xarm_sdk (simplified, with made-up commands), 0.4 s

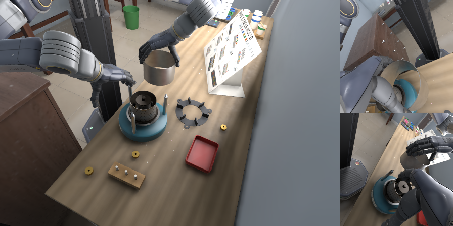R 408 -108 211, 0 0 -100, -41 91 0, 96, tips 15 -19 119, 21 113 120, 4 114 121, -13 115 117, -28 112 97. L 355 107 232, 0 -1 -100, 73 69 0, 96, tips 15 22 117, 22 -115 119, 4 -112 123, -12 -108 121, -28 -104 103. Base. Camera 847 -221 649, -48 41 -77, 55 83 10
right.set_servo_cartesian([408.2, -108.1, 210.7, -179.8, 0.0, -155.5])
right.set_gripper_position(850)
right.move_thumb(14.7, -19.4, 118.8)
right.move_index(20.9, 112.9, 120.0)
right.move_middle(4.0, 114.0, 120.8)
right.move_ring(-12.6, 115.0, 116.9)
right.move_little(-28.4, 112.0, 96.8)
left.set_servo_cartesian([355.2, 106.8, 231.7, -179.9, 0.3, 133.3])
left.set_gripper_position(850)
left.move_thumb(15.4, 21.8, 117.4)
left.move_index(21.6, -114.5, 119.4)
left.move_middle(3.9, -112.0, 123.0)
left.move_ring(-12.2, -107.8, 120.9)
left.move_little(-28.4, -103.6, 102.7)
base.move(0.0, 0.0, 0.0)

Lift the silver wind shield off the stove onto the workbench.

right.set_servo_cartesian([418.9, -51.4, 206.9, -179.8, 0.3, -137.8])
right.move_thumb(14.7, -20.6, 118.6)
right.move_index(20.8, 113.6, 120.1)
right.move_middle(3.8, 113.6, 120.7)
right.move_ring(-12.7, 115.5, 116.9)
right.move_little(-28.3, 112.2, 97.1)
left.set_servo_cartesian([318.6, 162.4, 169.2, -179.9, 0.1, 129.8])
left.move_thumb(11.5, 13.8, 119.4)
left.move_index(20.6, -98.7, 124.8)
left.move_middle(4.3, -100.3, 125.1)
left.move_ring(-11.7, -104.5, 121.7)
left.move_little(-28.4, -103.7, 102.8)
base.move(-0.1, 0.0, 0.0)
